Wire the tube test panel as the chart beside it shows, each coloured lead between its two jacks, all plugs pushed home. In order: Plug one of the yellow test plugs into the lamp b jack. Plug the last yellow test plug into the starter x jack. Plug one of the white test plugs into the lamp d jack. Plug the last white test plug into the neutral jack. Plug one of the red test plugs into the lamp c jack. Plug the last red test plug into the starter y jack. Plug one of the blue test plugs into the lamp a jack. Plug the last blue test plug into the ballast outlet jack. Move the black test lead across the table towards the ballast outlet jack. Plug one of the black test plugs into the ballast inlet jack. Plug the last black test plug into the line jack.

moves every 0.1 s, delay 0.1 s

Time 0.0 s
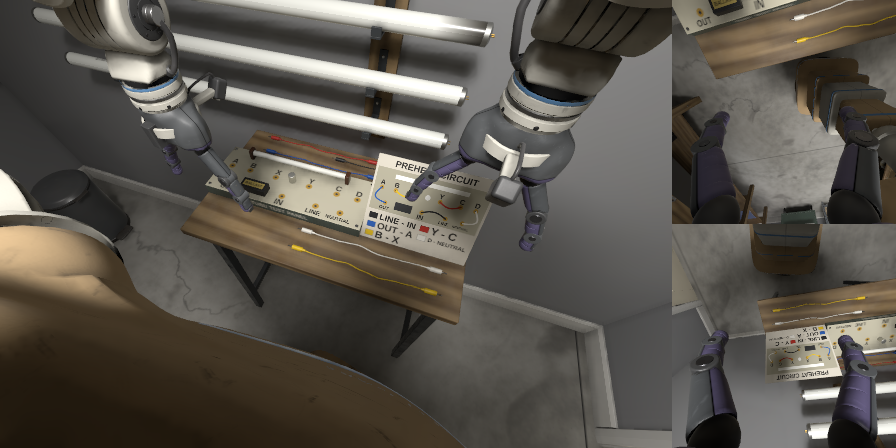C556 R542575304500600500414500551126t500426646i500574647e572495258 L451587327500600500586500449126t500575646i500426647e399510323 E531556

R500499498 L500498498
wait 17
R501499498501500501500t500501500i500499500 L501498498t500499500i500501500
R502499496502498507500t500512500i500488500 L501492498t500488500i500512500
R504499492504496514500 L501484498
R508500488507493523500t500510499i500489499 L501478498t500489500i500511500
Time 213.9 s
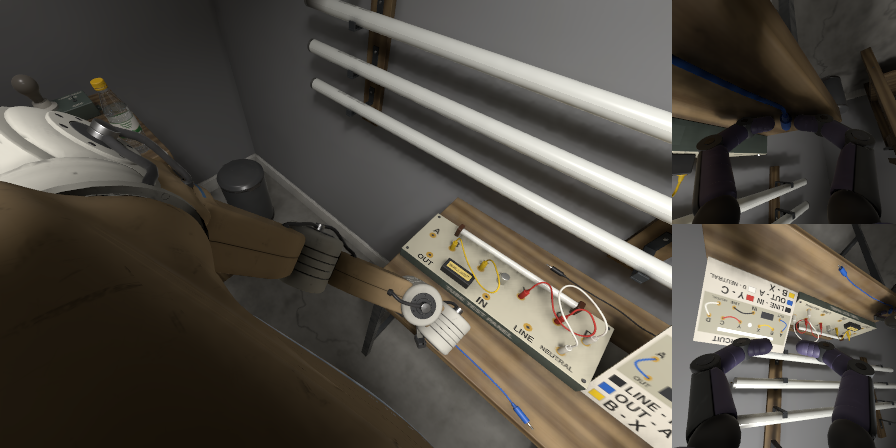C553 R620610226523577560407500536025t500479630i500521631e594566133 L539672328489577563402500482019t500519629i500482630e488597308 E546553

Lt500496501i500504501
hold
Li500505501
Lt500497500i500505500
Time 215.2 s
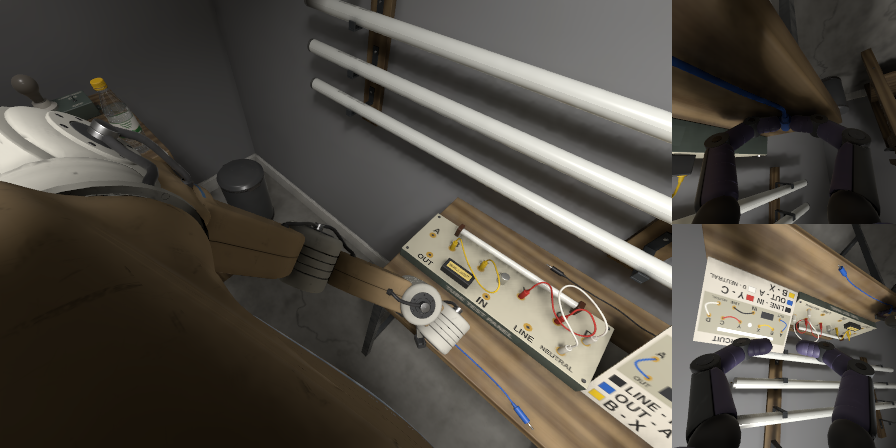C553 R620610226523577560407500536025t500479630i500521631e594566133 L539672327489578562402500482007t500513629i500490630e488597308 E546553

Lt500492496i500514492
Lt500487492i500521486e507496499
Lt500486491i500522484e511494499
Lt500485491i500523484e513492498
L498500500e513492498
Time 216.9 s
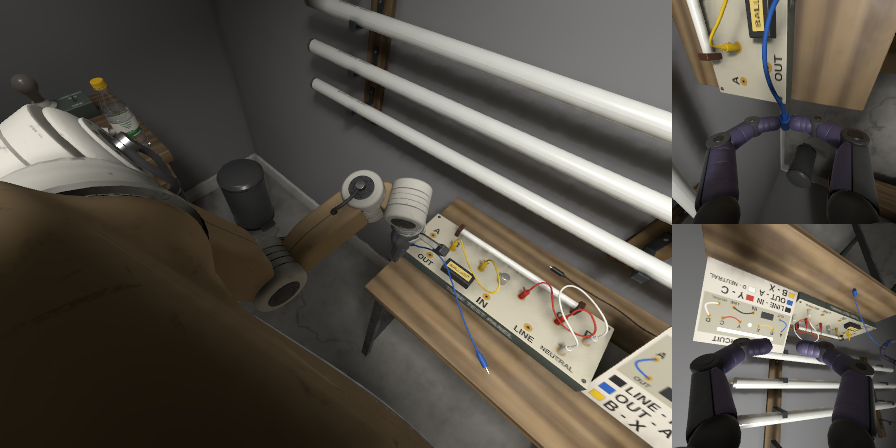C553 R620610226523577560407500536025t500479630i500521631e594567133 L543642346526592528441538429006t500513629i500490630e473604305 E546553

L517494522483480474500
L521500522482480473500
L524507522482481474500
L527513521481481473500
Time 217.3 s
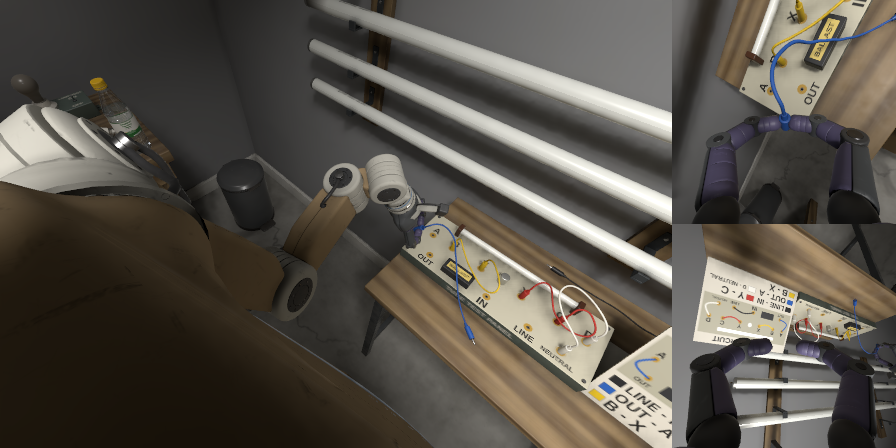C553 R620610226523577560407500536025t500479630i500521631e594567133 L552641354553584516478531408006t500512629i500490630e478604301 E546553

L527519520482482474500
L527524519483483474500
L523522516486486478500
L516518512490490484500
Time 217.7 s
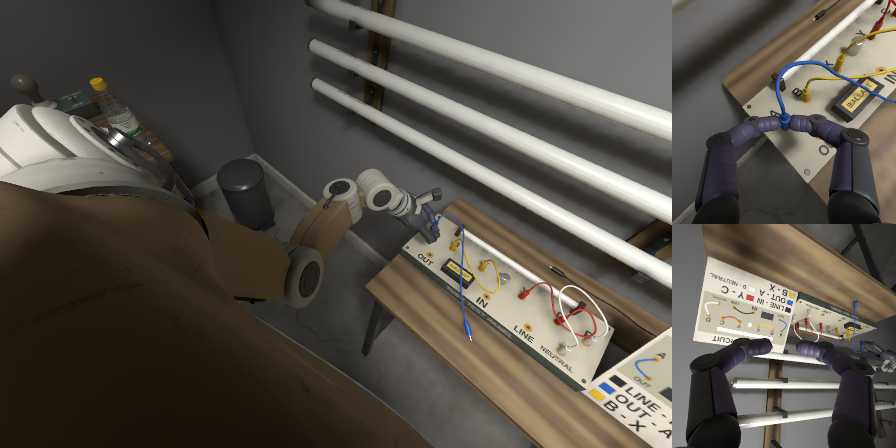C553 R620610226523577560407500536025t500479630i500521631e594567133 L564649362576564512508508401006t500512629i500490630e480602304 E546553

L507510506495495491500
hold
L499499500500499499500t500486491i500523483
Lt500490494i500518488
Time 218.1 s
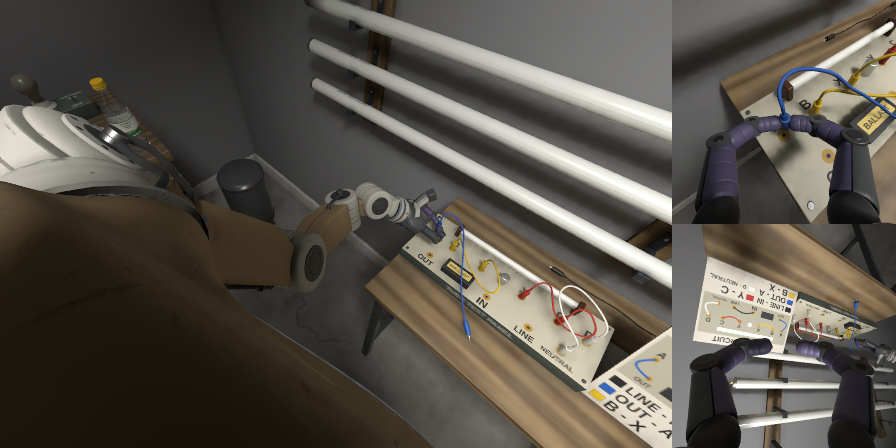C553 R620610226523577560407500536025t500479630i500521631e594567133 L568653364582556512515500401006t500512629i500490631e482600308 E546553

Lt500494496i500513492
L499501500500500502500t500494497i500512493
L498504501499499503500
L497506502499499503500
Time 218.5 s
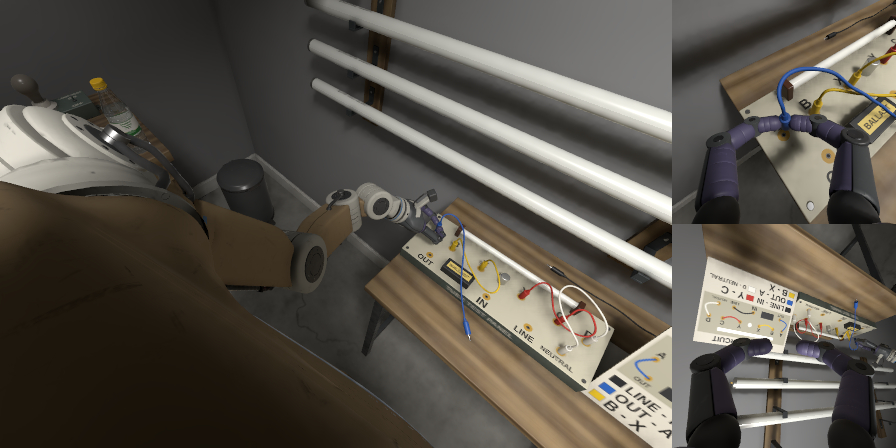C553 R620610226523577560407500536025t500479630i500521631e594567133 L568654364581558513516500401006t500513630i500490631e482600308 E546553

L497507501499499503500
L498507501
L498507500
L498504500
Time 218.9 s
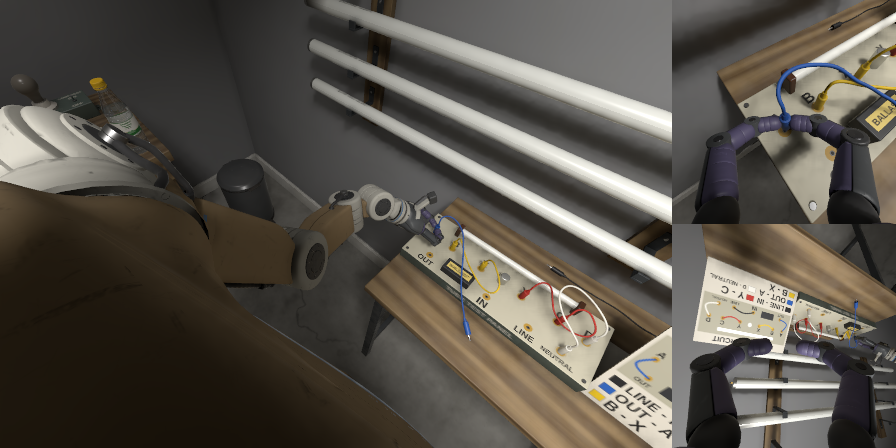C553 R620610226523577560407500536025t500479630i500521631e594567133 L567657365579560513517499401006t500513630i500490631e482599309 E546553

hold
Lt500492495i500514491
Lt500490494i500516489
Lt500489493i500518487
L499501499t500487491i500521484
L498505499t500485490i500523482
